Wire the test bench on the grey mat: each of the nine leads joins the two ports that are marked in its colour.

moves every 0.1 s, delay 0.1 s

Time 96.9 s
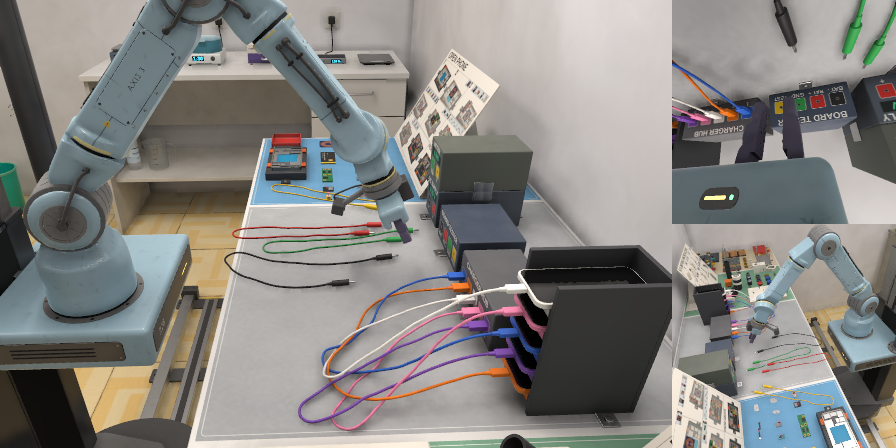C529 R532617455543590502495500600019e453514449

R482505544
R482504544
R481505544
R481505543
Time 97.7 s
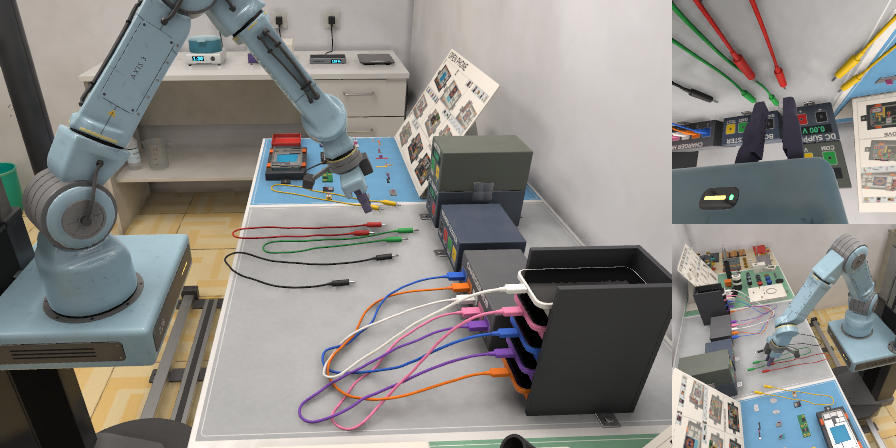C529 R517620489543590502495500600019e441515478

hold
hold
hold
R503506500
R506513500
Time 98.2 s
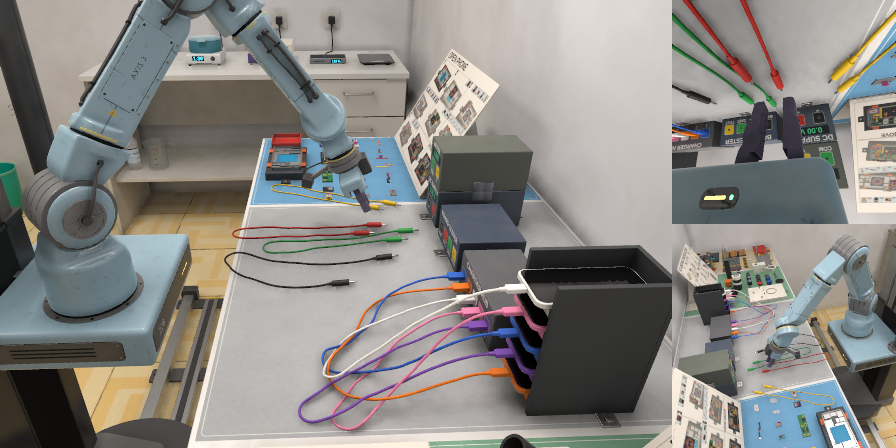C529 R518621489543590502495500600019e442516478

R507516500
R506514500501500500500
R504512500
R503510499
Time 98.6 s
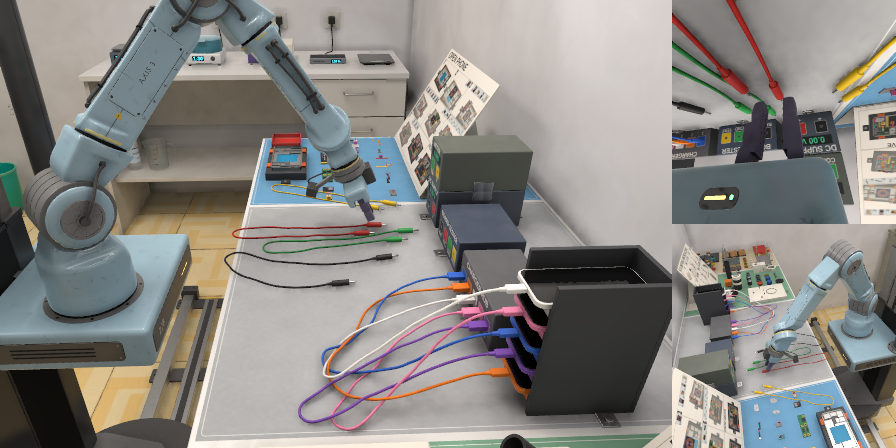C529 R520627489542591503495499600019e447519478

R501509500
R501508500
R502506500
R501504501
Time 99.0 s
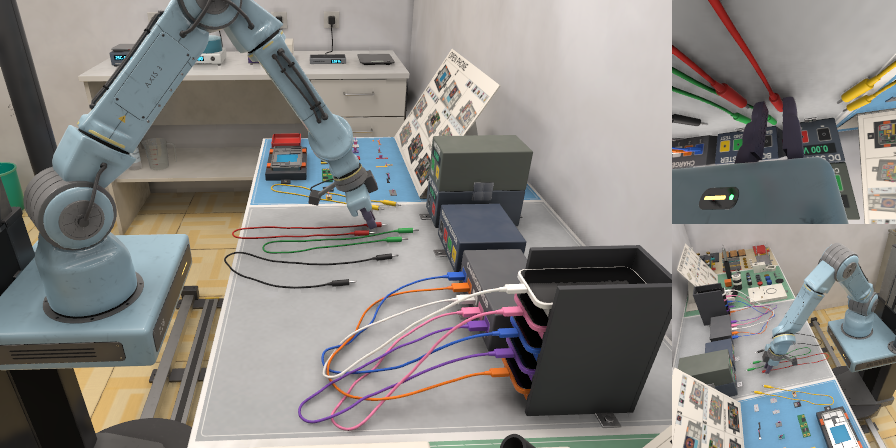C529 R521631489542591503496499600019e449521478

hold
R500501500
R500501500500500500481
hold
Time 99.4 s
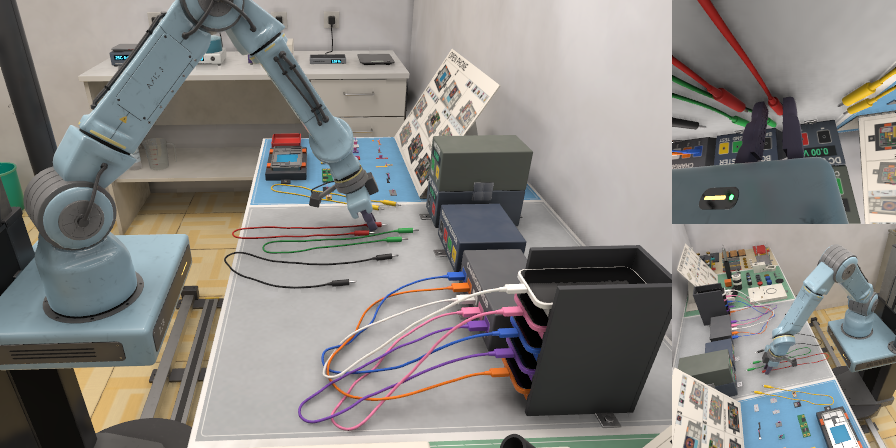C529 R521631489542590503495499600019e449522479

hold
hold
hold
hold
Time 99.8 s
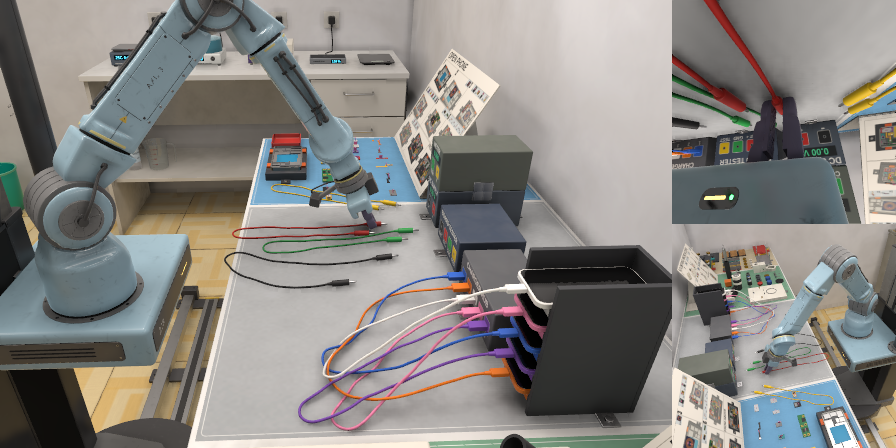C529 R521631489543590502496499600010e449522479

hold
hold
R499492500
R501482501
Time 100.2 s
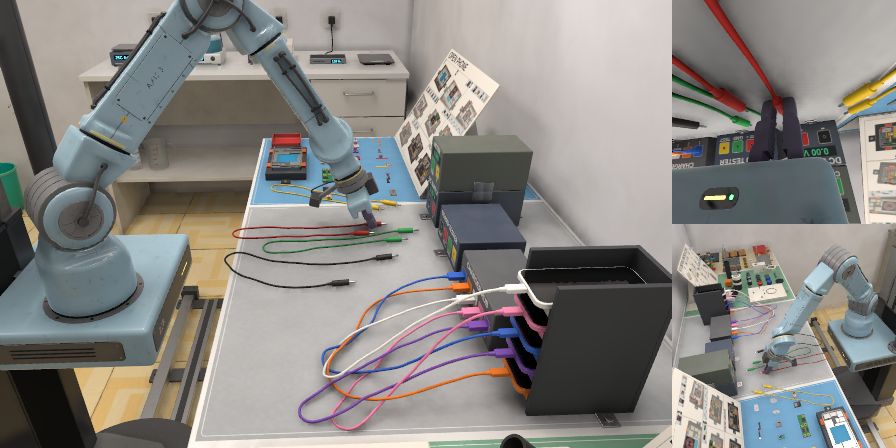C529 R521631489542591502495499600009e449521478

R511475503
R524475505
R532479507
R535482507
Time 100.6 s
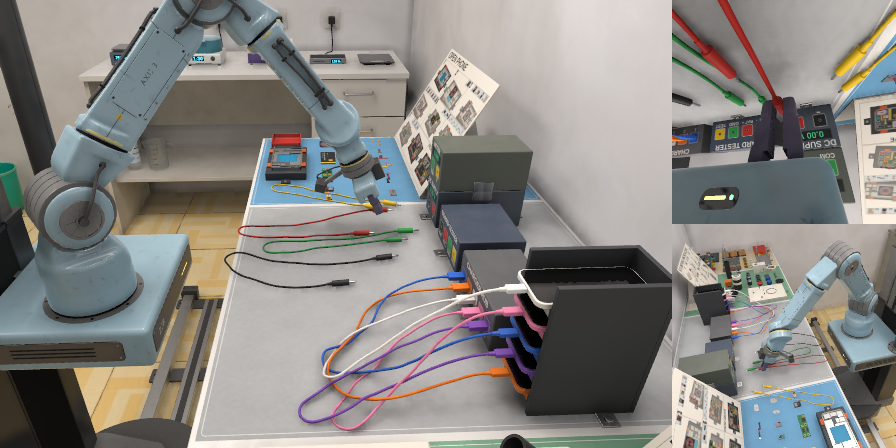C529 R528621491542591503495499600009e448520478

R531486506
R524489504
R513494502
hold
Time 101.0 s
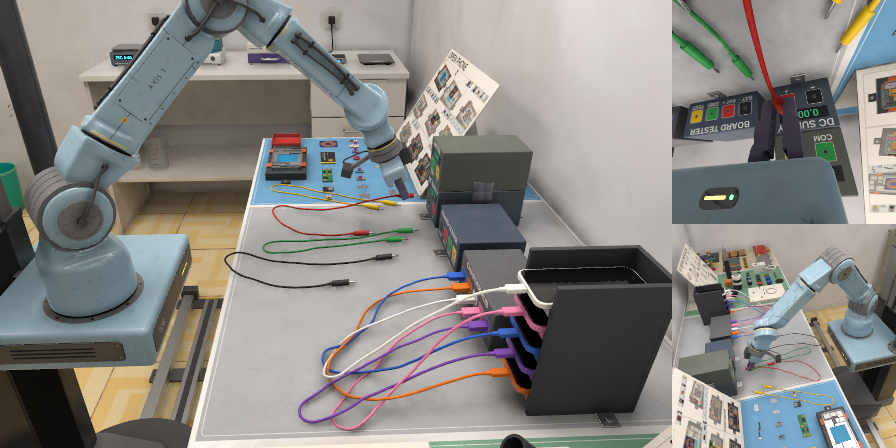C529 R539615493542591503495499600009e452523478

hold
hold
R500500500
hold
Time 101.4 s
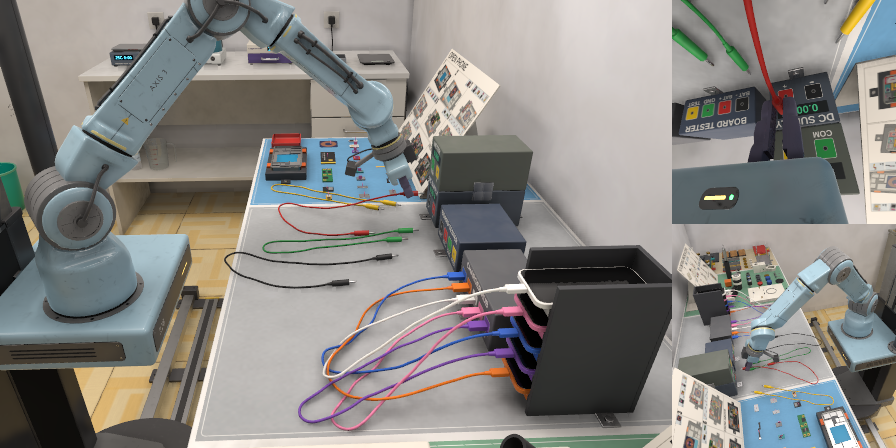C529 R540615494542591503495499600009e452523478

hold
R502506500
R503512500
R504516500
R504516500500499500500
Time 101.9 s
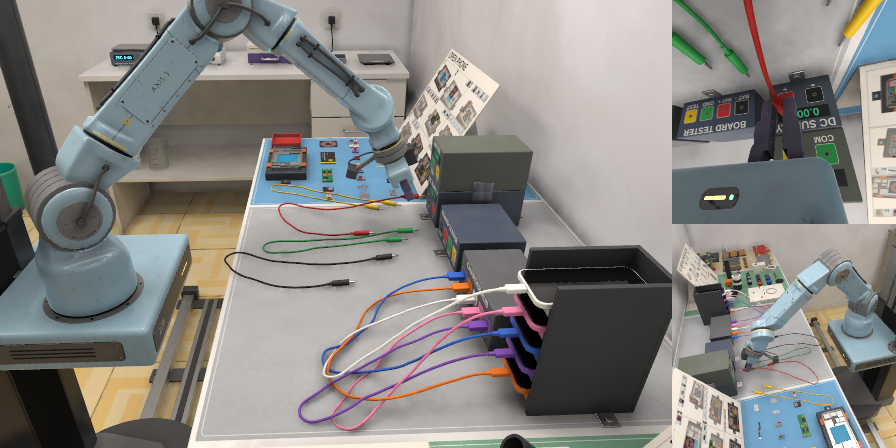C529 R541618494542591503495499600009e454525478

R505514501
R506511501
R507506500
R506503500
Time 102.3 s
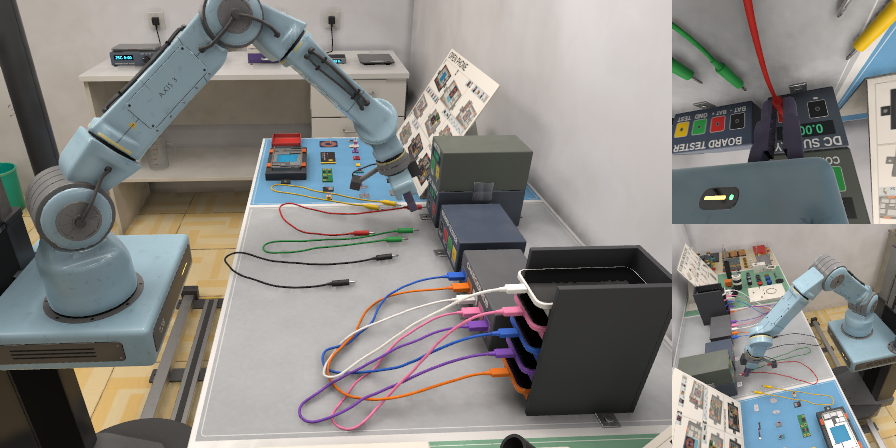C529 R543624494542591503495499600009e458529479

R506501500
R506500500
R506500500
R506500500
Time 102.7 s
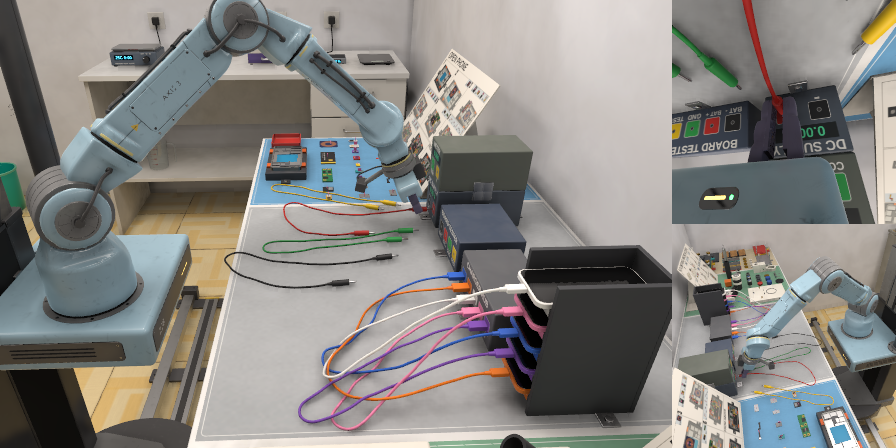C529 R546625494542591503495499600009e459531479

R507500501
R508500501
R508500501500500500500
R509500501
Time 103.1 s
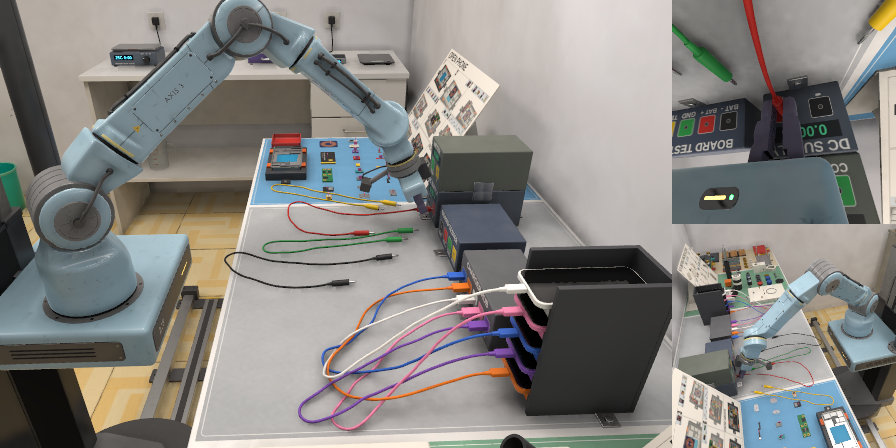C529 R548625494542591503495499600009e461533479

R510500501
R510500501
hold
hold
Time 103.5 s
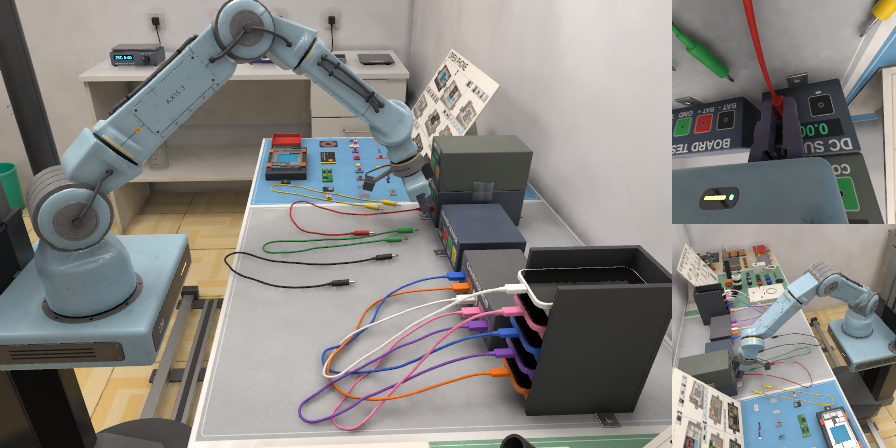C529 R549625494540592502495499600009e462534479

R504500500
R499500500
R498500500
hold
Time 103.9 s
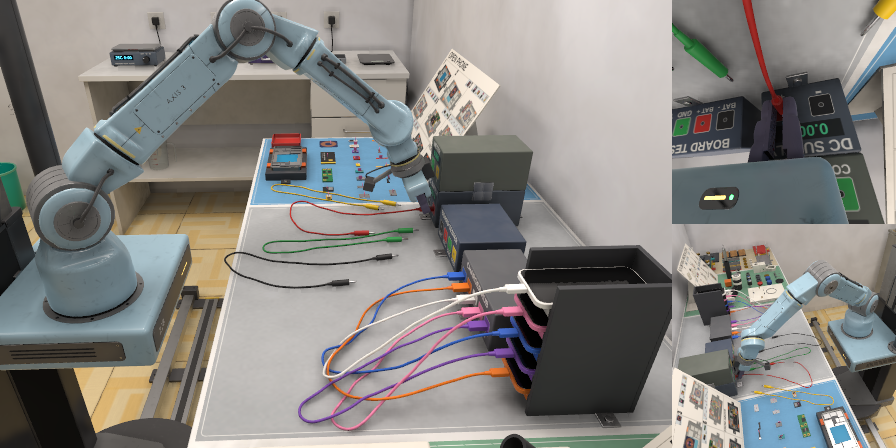C529 R549625494542591503495499600009e462533478

hold
R500500500
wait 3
R500500500500500500510
R500500500500500500508
hold
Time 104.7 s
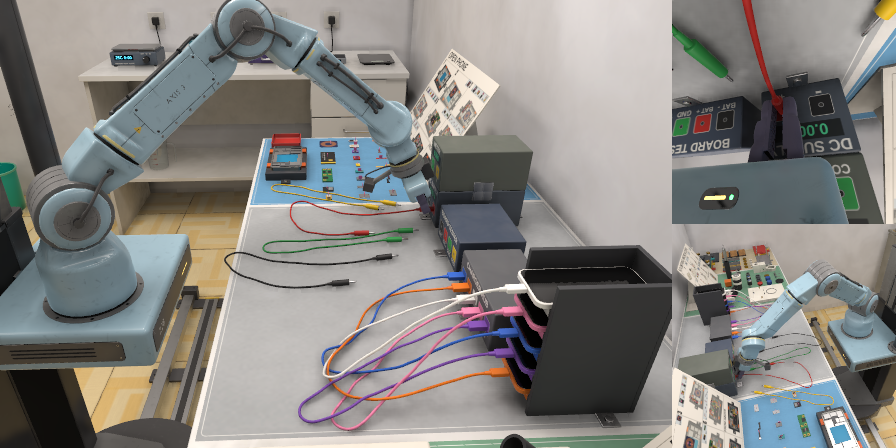C529 R549625494542591503495499600009e462533478

hold
hold
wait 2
R495489500
R488479498
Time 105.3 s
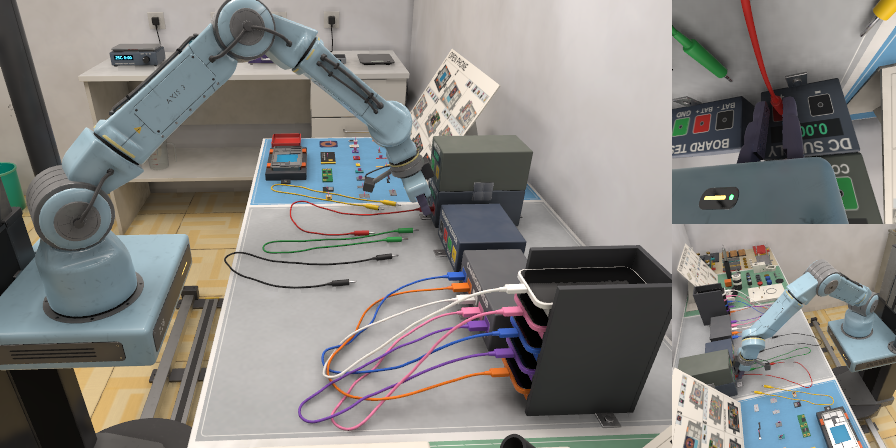C529 R549623494542591503495499600017e461532478

R480478488500498500500
R476486475500496500500
R474493466500495500500
R473499464500495500500
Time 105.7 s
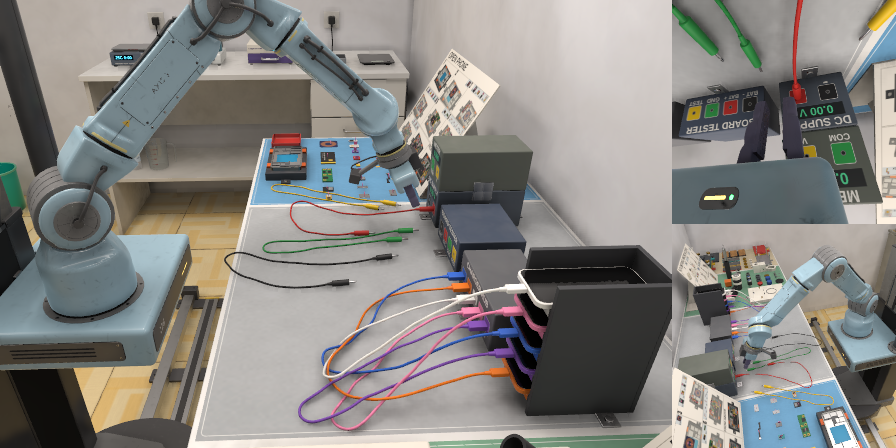C529 R539616484542591505490499599017e454520470

R474504463500494500500
R475506462500493500500
R475506463500494500500
R475506464500496500500
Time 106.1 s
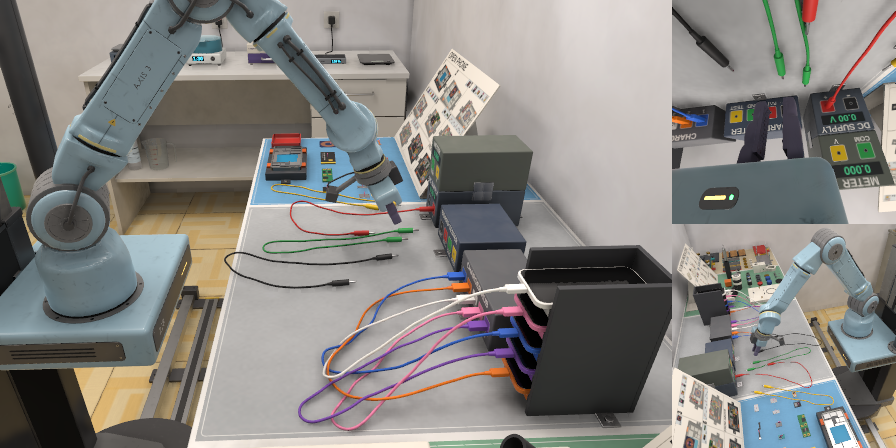C529 R529618470542590508482499598017e452515458

R478505467500497500500
R483504474
R491503486
hold
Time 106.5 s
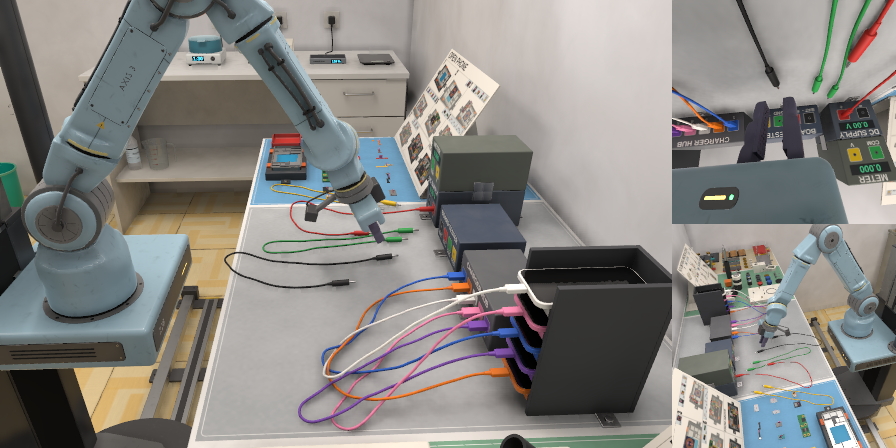C529 R521620457542590510478499598017e450510444

R500500500
hold
hold
hold
R503506500
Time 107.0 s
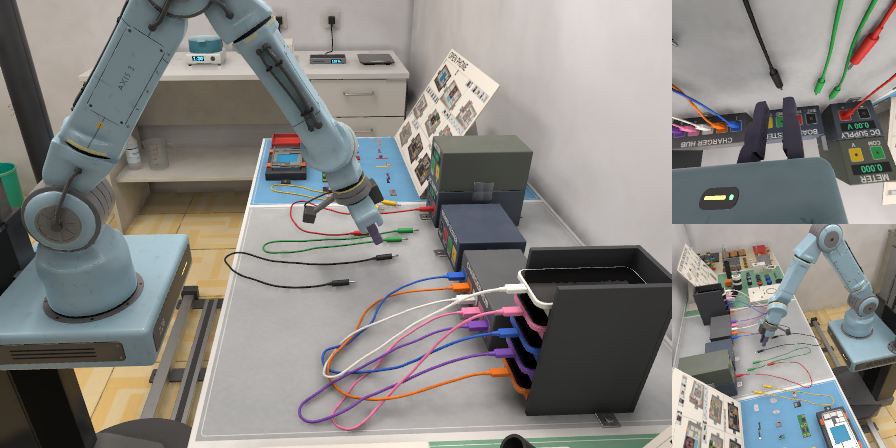C529 R520620457542590510478499598017e449510443

R505513501500499500500
R506516501
R505514501
R503512501
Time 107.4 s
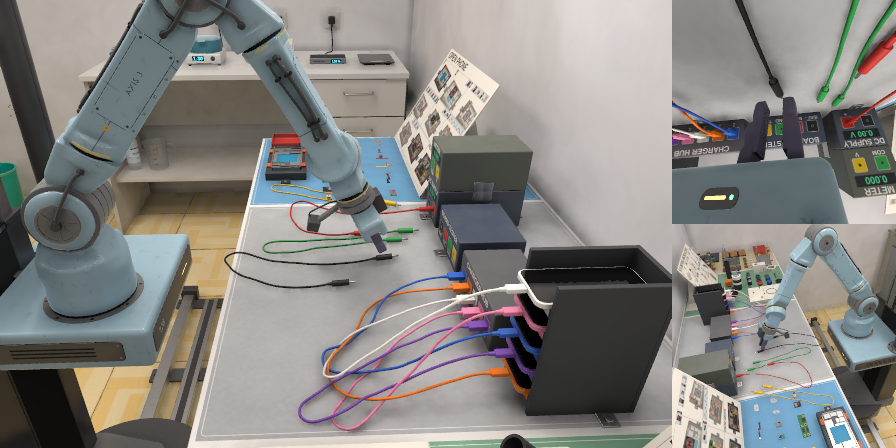C529 R522625457542590510478500597017e453513443

R502511501
R501509500
R501508500
R501506500
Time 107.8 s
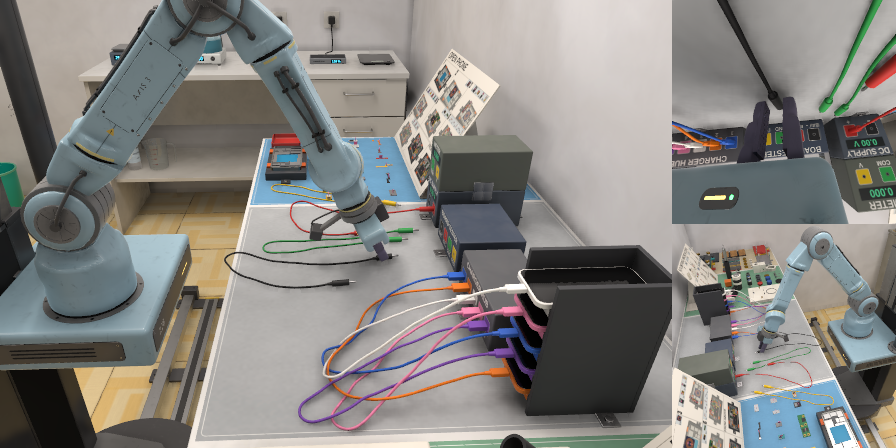C529 R523630457542590510478499597017e458516443

R501504500
R501502500
R500501500
hold
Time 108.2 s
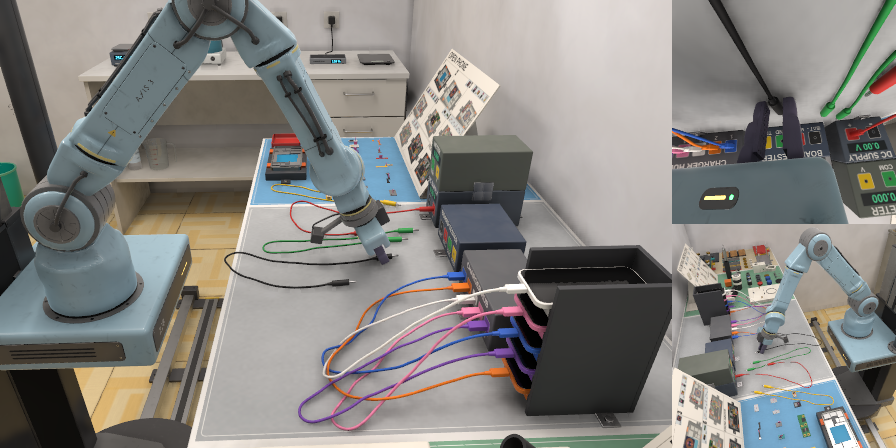C529 R524631457542590510478500597017e459517443

R500501500500500501483
hold
hold
hold
R500501501
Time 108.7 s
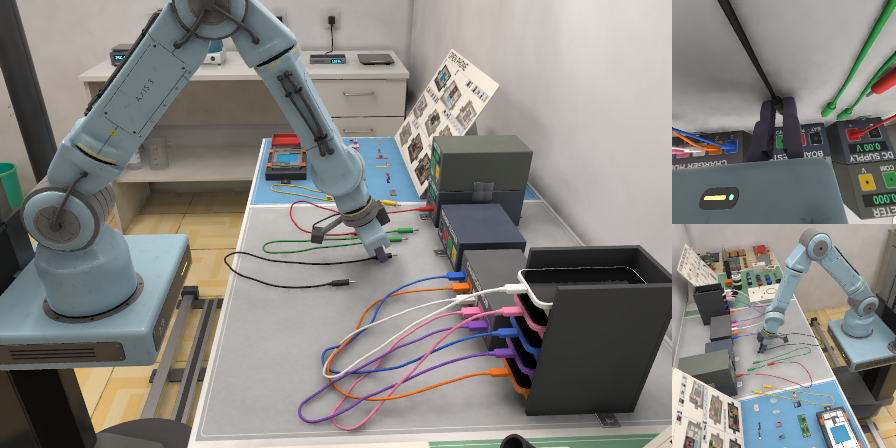C529 R524631457541591510478500597010e459517443

hold
hold
hold
R498487500
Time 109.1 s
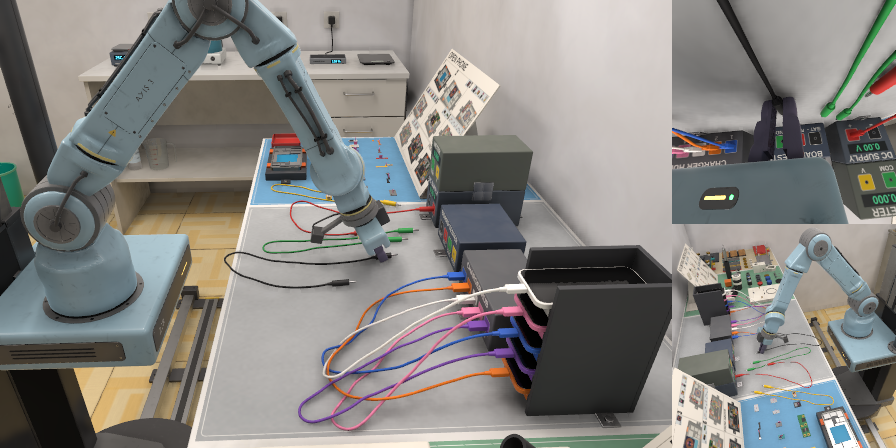C529 R524631457541591510478500597009e459517443

R496471501
R495457502500501500500
R496452506500502500500
R496450508500503500500
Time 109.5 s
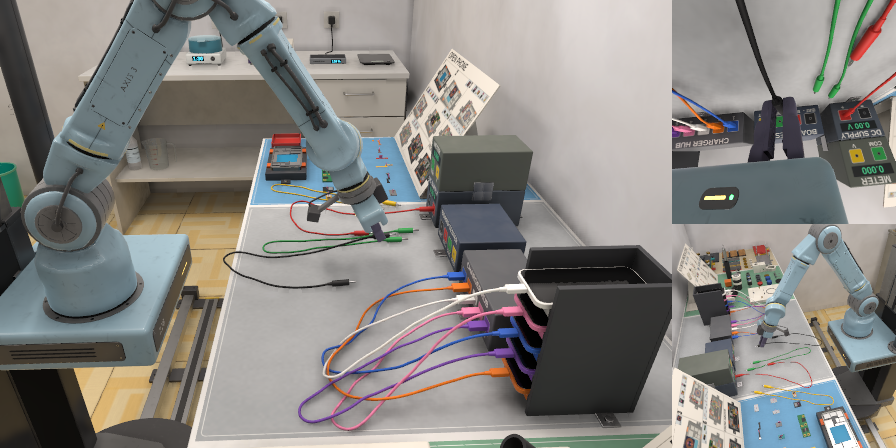C529 R522615459541591510479499598009e446508445

R497450511500503500500
R499454519500503500500
R501460530500504500500
R504475540499504500500
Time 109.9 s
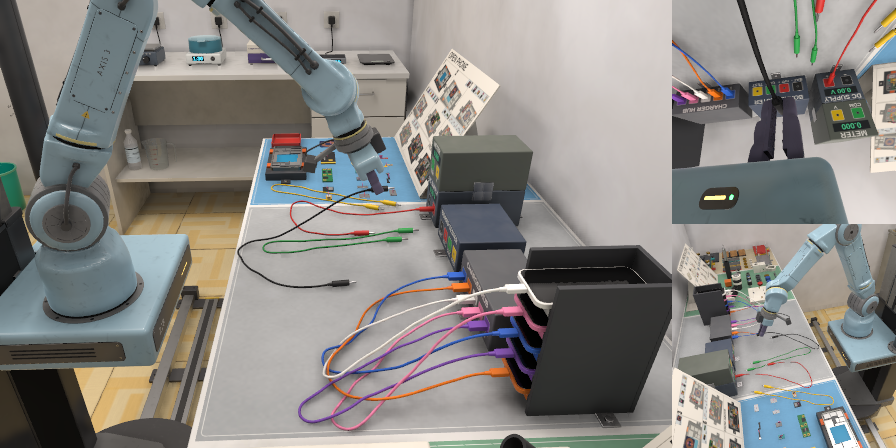C529 R521595467542591508484499599009e434503451

R507488548499504500500
R509500551500504500500
R511508549500504500500
R516518544500504500500
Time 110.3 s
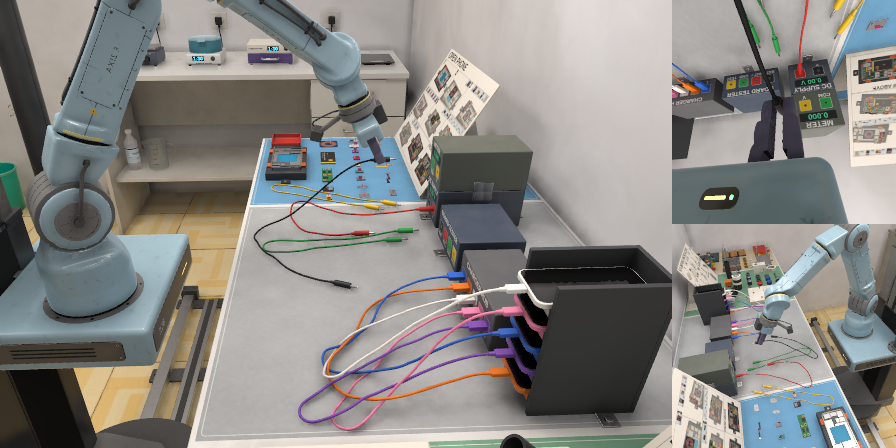C529 R524593488542591504490500600009e435507465

R521527536500504500500
R524534526
R525537519501502499500
R524536515
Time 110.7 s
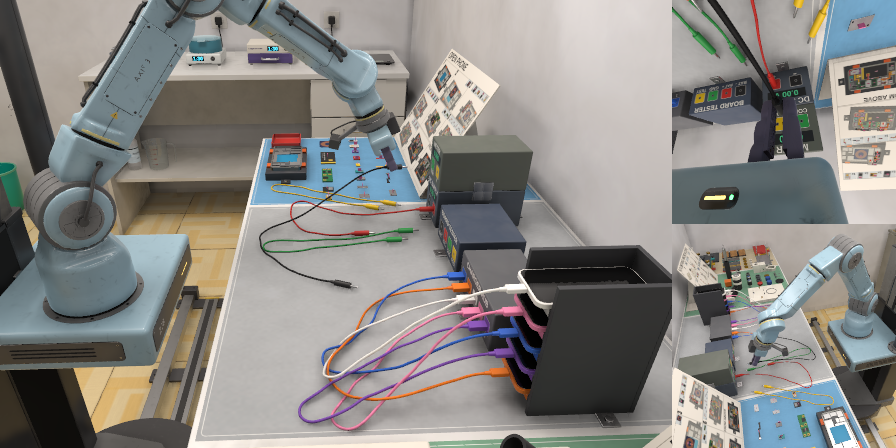C529 R534607501542591502495500600009e447519477

R519529513
R511516507
R504505502
hold
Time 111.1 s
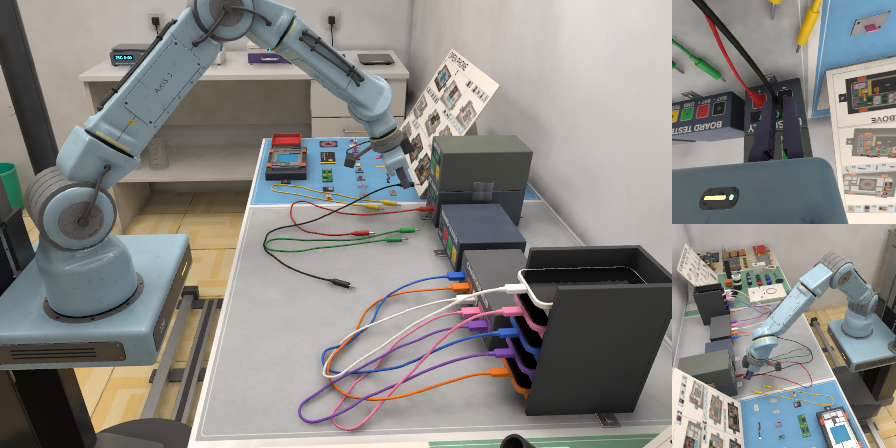C529 R539615505542591503495499600009e453526481

hold
hold
hold
R501506500
R503512500
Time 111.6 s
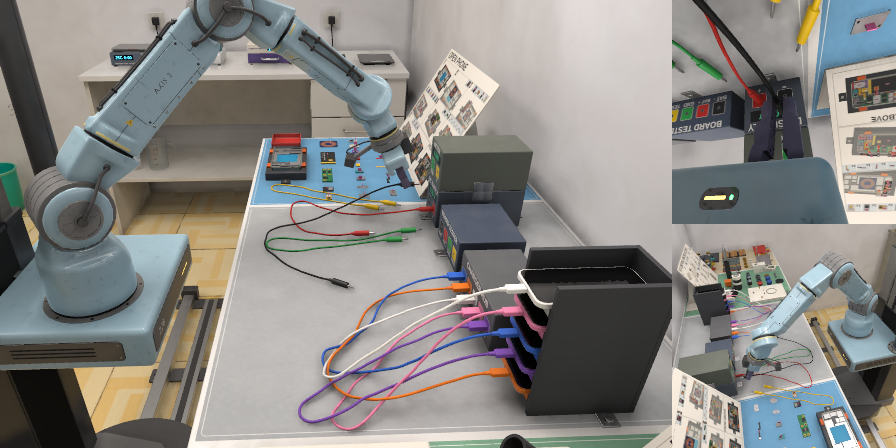C529 R539615505542591503495499600009e453526480

R505516500
R505516500
R505514500
R505511500
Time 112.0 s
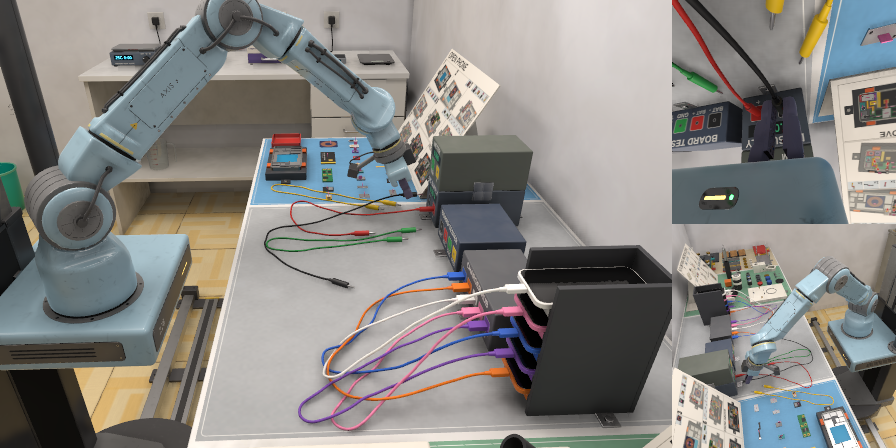C529 R541622505542591503495499600009e456529482

R505507500
R506503500
R506500500
R506500500
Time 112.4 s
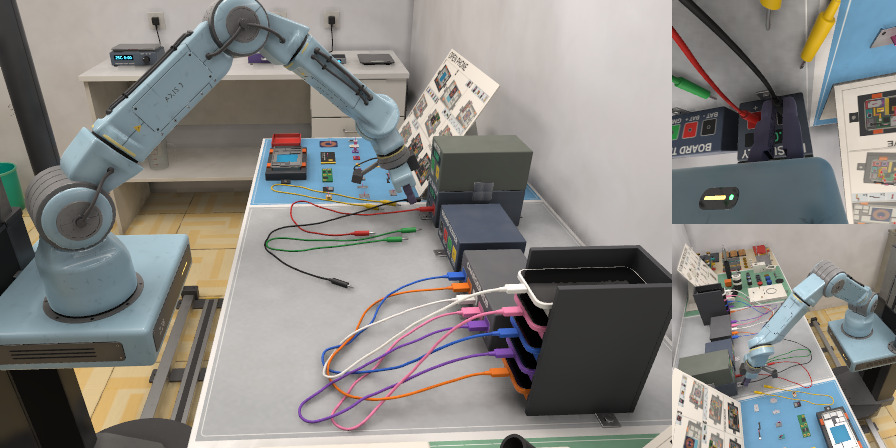C529 R544625505542591503495499600009e458532482

R506500500
R507500500
R507500500
R508500500
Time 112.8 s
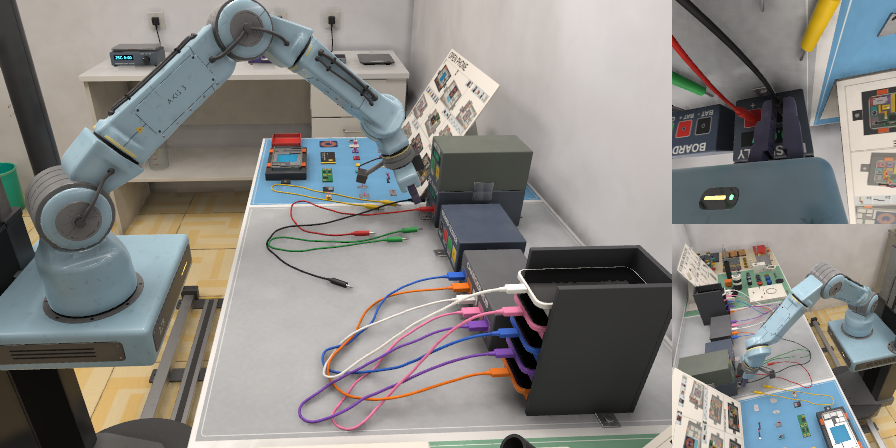C529 R547625505542591503495499600009e461534482

R509500501
R510500501
R512500501
R513500500
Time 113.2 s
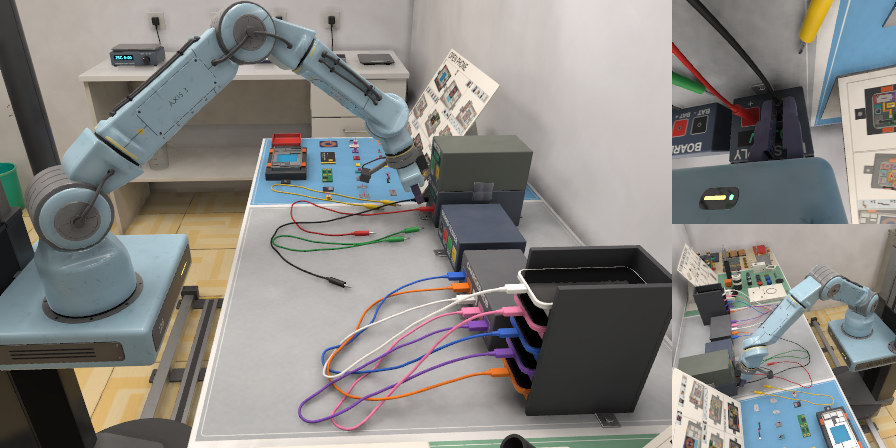C529 R548625505541591502496499600009e462535482

R510500500
R509500500
R504500500
R499500500
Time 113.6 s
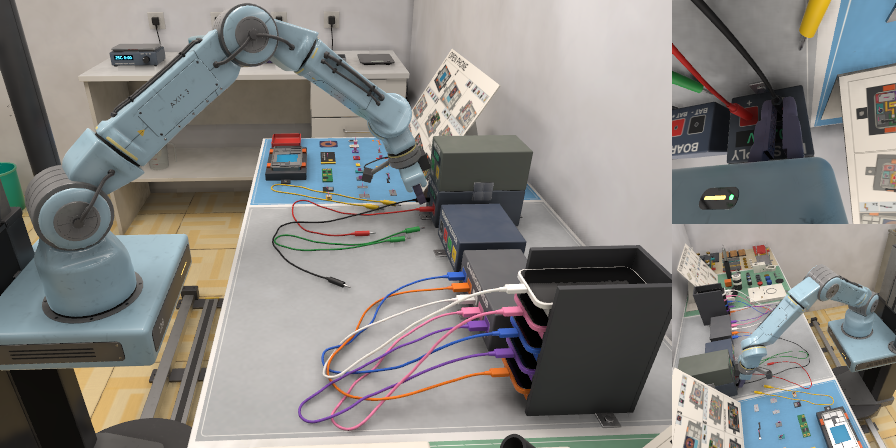C529 R549625505541591502496499600009e463536481

R498500500
hold
hold
R500500500500500500500
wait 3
R500500500500500500510
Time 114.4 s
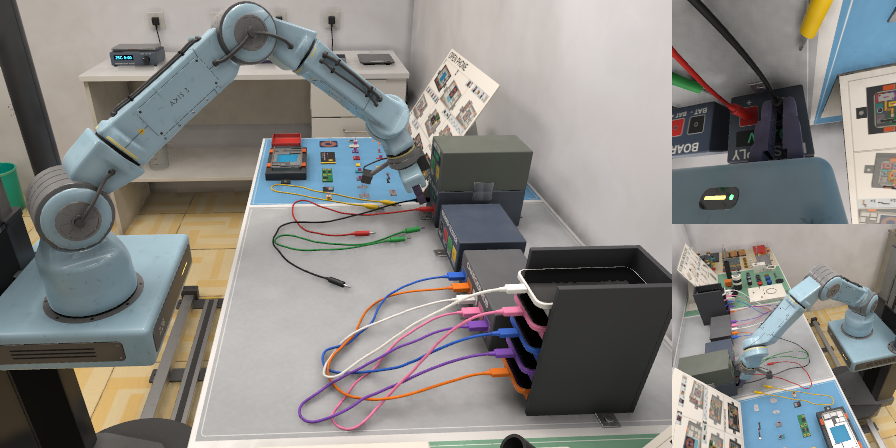C529 R549625505543590503495499600009e462535482

R500500500500500500508
hold
hold
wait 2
R495490500
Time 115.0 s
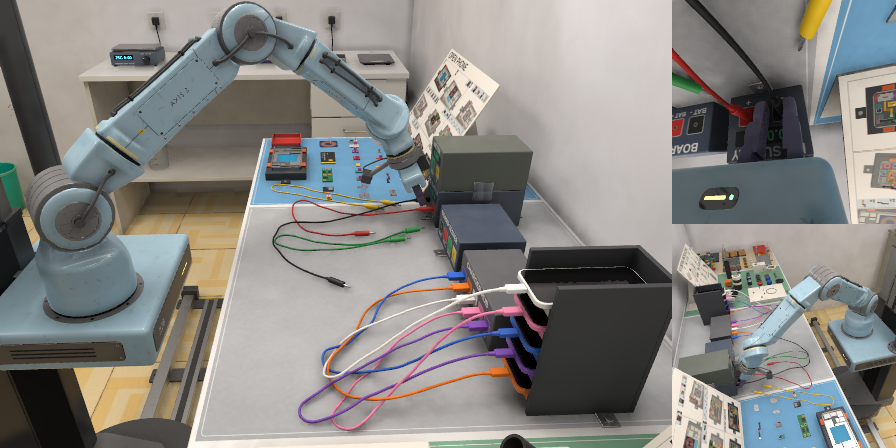C529 R549625505543590503495499600017e462535482

R489480498500499500500
R484479486500495500500
R482487473500491500500
R484496464500488500500
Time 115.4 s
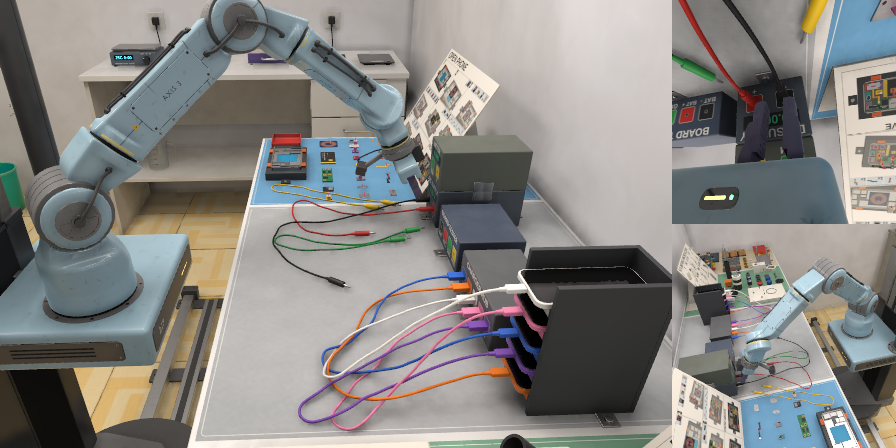C529 R545619503543590504492499600017e458529478

R486504464500486501500
R489508467499489501500
R491507472500494500500
R495504486
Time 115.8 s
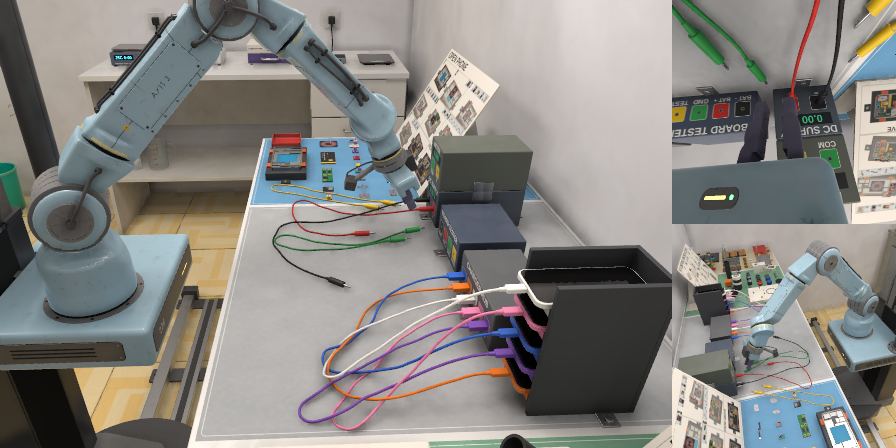C529 R538620486541591511473500596017e458520460

R499502495
hold
hold
hold
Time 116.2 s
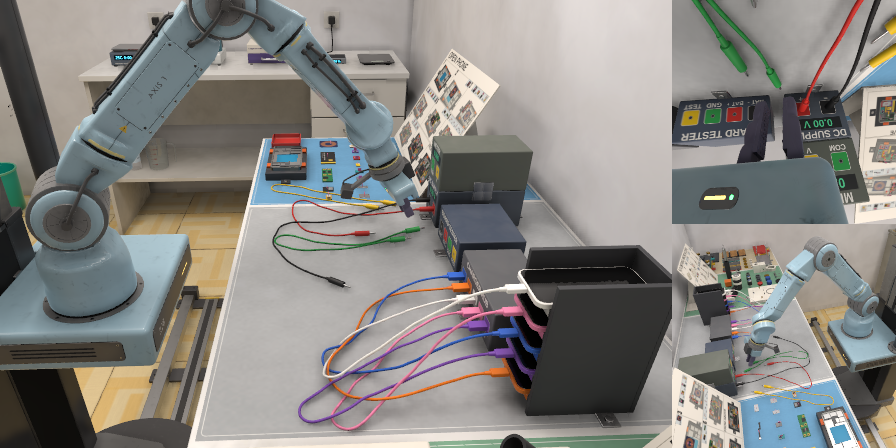C529 R537620484541590512473499596017e458520459

hold
R502506500500498500500
R504513499500496500500
R505516499500495500500
R504514500500496500500
